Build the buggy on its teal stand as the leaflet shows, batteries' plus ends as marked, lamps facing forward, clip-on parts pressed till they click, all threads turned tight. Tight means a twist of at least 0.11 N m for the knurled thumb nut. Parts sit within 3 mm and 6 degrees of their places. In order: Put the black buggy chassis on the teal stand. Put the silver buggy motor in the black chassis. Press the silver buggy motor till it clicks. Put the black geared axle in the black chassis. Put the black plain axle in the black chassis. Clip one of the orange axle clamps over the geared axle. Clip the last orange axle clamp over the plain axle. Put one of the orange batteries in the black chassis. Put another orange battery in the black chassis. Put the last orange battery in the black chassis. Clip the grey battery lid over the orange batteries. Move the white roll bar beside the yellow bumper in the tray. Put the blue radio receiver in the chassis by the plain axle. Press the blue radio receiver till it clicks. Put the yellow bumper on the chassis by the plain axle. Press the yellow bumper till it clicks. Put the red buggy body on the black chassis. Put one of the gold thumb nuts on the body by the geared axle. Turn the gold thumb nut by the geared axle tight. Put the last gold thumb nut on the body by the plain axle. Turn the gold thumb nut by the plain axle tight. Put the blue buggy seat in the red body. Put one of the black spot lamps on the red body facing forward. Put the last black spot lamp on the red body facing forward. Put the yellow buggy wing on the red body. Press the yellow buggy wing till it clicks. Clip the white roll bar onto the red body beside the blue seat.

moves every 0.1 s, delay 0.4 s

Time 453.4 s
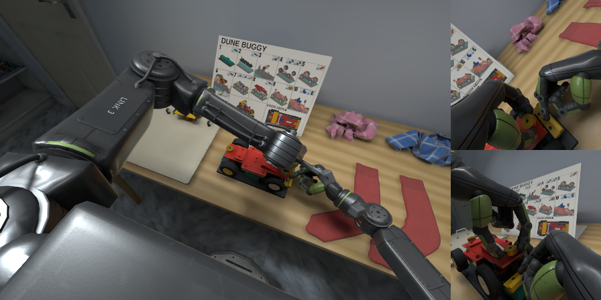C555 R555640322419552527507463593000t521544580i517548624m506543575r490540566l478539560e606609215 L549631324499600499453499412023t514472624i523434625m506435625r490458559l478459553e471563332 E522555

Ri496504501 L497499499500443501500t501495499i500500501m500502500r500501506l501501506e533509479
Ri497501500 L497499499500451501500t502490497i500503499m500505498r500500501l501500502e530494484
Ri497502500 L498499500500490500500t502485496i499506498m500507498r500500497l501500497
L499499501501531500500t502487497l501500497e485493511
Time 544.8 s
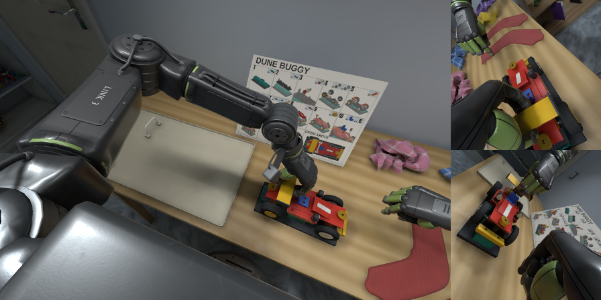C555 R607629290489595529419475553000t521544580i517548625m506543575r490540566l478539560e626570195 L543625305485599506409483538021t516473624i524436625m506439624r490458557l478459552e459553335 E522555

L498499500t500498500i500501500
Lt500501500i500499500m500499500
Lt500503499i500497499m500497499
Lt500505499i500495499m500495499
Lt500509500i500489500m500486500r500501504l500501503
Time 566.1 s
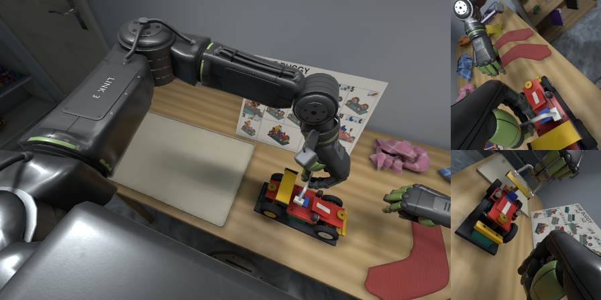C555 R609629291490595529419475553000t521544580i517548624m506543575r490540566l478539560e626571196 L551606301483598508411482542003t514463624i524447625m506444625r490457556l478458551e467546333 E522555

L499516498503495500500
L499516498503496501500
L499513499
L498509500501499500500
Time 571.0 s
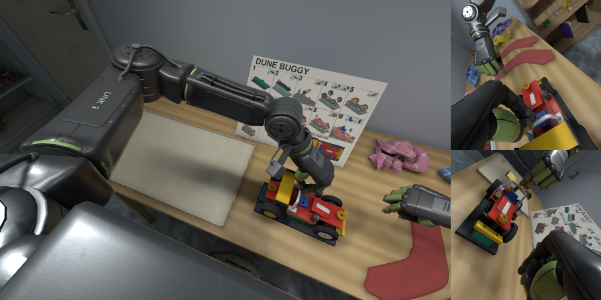C555 R609629291490595529419475553000t521544580i517548624m506543575r490540566l478539560e626571196 L551617301500600500409500542000t515454623i523449626m505451624r490460561l479460556e457557335 E522555

L498508500i500501499r500499500l500499500
L498510500t500496498i499504498m500502499r500500502l500500502
L498511501t501495499r500500503
Ll501501502
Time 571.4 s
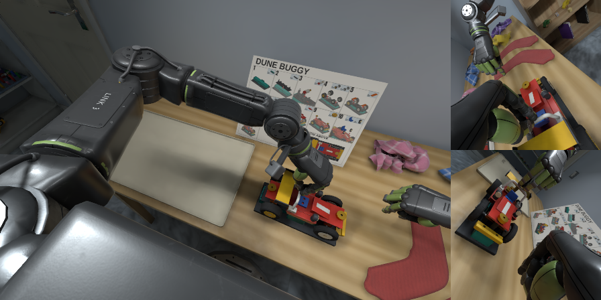C555 R609629291490595529419475553000t521544580i517548624m506543575r490540566l478539560e626571196 L550619301500600499409500542000t515457623i524449626m505449625r490459559l479460553e457558335 E522555

Lt501494499m501502500r500500502l501501502
hold
hold
L496512501
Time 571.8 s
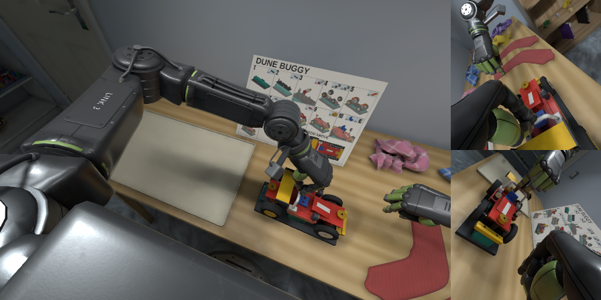C555 R609629292490595529419475553000t521544580i517548624m506543575r490540566l478539560e627571196 L551619302501600499409501542000t515458623i524451625m505449625r490459562l479460556e458558335 E522555

L496514502
L496516502
L495518502
hold
L496517502500501502500
L496513502
L496508502
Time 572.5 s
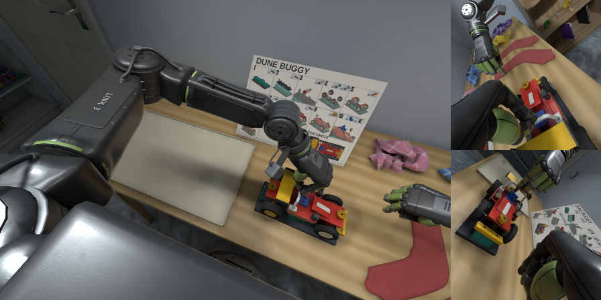C555 R609629292490595529419475553000t521544580i517548624m506543575r490540566l478539560e627571197 L552619302502600500409502542000t515458623i524451625m506449625r490459562l479461557e458558335 E522555

L497504502
L497499501
L497495501
L497491501t501494499i499503499
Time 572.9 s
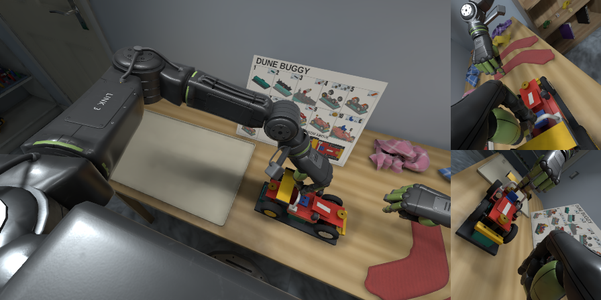C555 R609629292490595529419475553000t521544580i517548624m506543575r490540566l478539560e626571196 L551619302501600500410501543000t515458623i524451625m506449625r490459562l479461557e458558335 E522555

L498487500m500503498
L498485499t501493498i499502499m500503498
L499489498t501494498i499501499
Lt501493498
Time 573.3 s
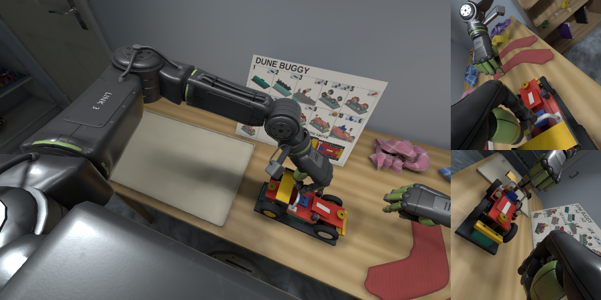C555 R609629291490595529419475553000t521544580i517548624m506543575r490540566l478539560e626571196 L550618301500600499410500543000t514457623i524452625m506449625r490459562l479461557e457557335 E522555

Lt501492498i499502499m500504499
Lt502490497i499503499m499504498
Lt502491497
Lt501498499i500499500m500501499r500500498l500499498
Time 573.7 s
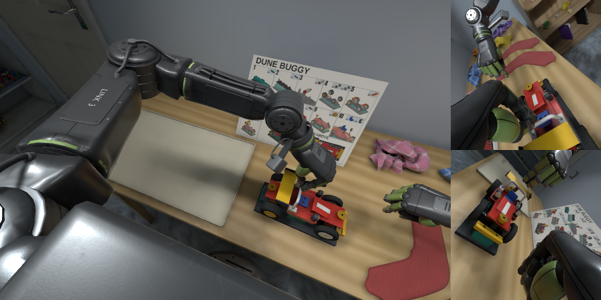C555 R609629291490595529419475553000t521544580i517548624m506543575r490540566l478539560e626571196 L550613301500600500410500543000t514457624i523452625m506449625r490459562l479461557e457555335 E522555

Lm500501500r500500499l500500499
Lt500498499
Lr500500501l500500501
hold
Li501499500m500501499
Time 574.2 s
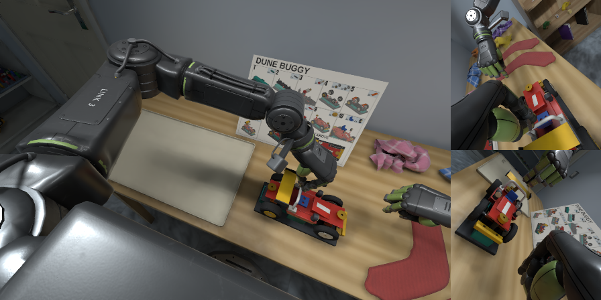C555 R609629291490595529419475553000t521544580i517548624m506543575r490540566l478539560e626571196 L550614301500600500410500543000t514458624i523451625m506449626r490459561l479460555e457555335 E522555

hold
Lt500497499
Lt500498499
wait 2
Lt500497499
Lm500502499r500500499
L497497500i501498500m500501499l500500499
L490493502500502500500t500504500i501491501m500494500r500500501l501500500
L480490504500505500500t500516501i502481502m500483501r500500502l500500502
L469492507500509499500t500523501i501476501m500479501r499499503l501501503e472496501
L460495510500512499500t500520500i500480499m500482500r500500502
L456498511500512500500i499489499r500500502l500500502
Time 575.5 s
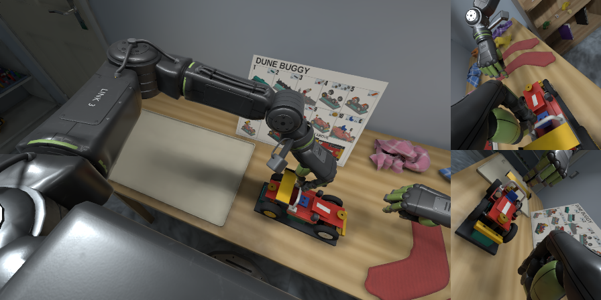C555 R609629291490595529419475553000t521544580i517548624m506543575r490540566l478539560e626571196 L549612302500600500410500544000t514458624i524450626m506448625r490459562l478460556e455554335 E522555

L456499510500512501500i499496499l500500501
L456501510500513501500r500501501
L457501510500513500500t501500500i499500500e466502492
L459503509500512500500
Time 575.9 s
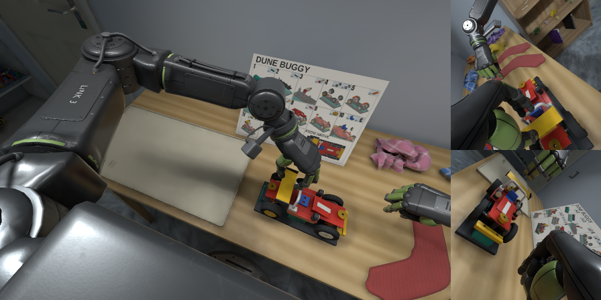C555 R609628291490595529419475553000t521544580i517548624m506543575r490540566l478539560e626570195 L536609305501600500417501555037t514479624i525427626m506428625r490459564l479461559e441553335 E522555

L466503508500510501500
L480502504
L493500502500502500500
hold
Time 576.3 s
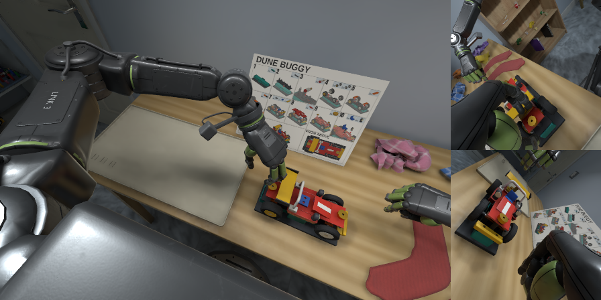C555 R609628291490595529419475553000t521544580i517548624m506543575r490540566l478539560e627571195 L516611310501600500430500571041t515481624i524425626m506425625r490460566l479461559e426556331 E522555

hold
hold
L499499499
hold
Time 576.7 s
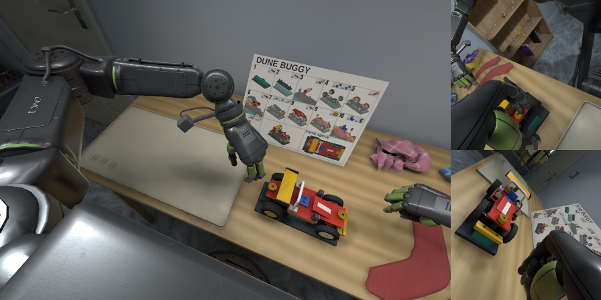C555 R609628291490595529419475553000t521544580i517548624m506543575r490540566l478539560e627571195 L511611312500600500434500575041t515481624i524425626m506425625r490460566l479461559e422556330 E522555

hold
hold
hold
hold
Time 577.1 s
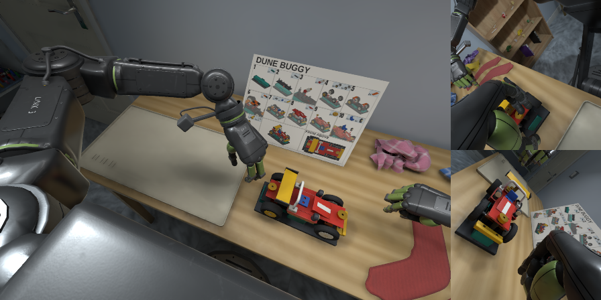C555 R609628291490595529419475553000t521544580i517548624m506543575r490540566l478539560e627571195 L511611312500600500433500575041t515481624i524425626m506425625r490460566l479461559e423556330 E522555

hold
hold
hold
hold
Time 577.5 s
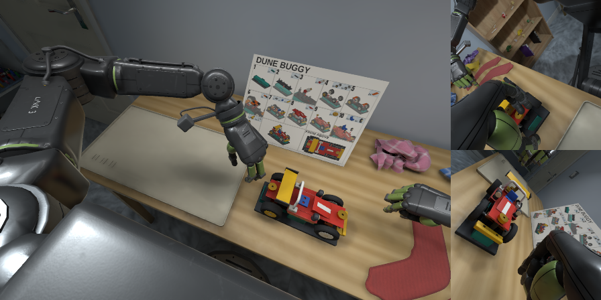C555 R609628291490595529419475553000t521544580i517548624m506543575r490540566l478539560e627571195 L511611312500600500433500575041t515481624i524425626m506425625r490460566l479461559e423556330 E522555

hold
hold
hold
hold
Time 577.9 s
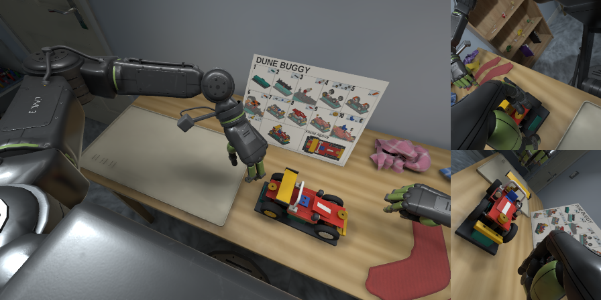C555 R609628291490595529419475553000t521544580i517548624m506543575r490540566l478539560e627571195 L511611312500600500433500575041t515481624i524425626m506425625r490460566l479461559e423556330 E522555

done
